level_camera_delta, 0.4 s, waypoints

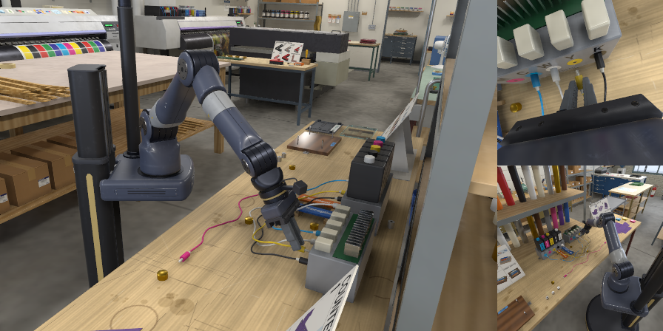R 138 522 829, 45 87 -21, -43 1 -90, 13. Base. Camera 585, 1 37 93, 100 -4 0

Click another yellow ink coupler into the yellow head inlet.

R515500490500500500487 B500500500
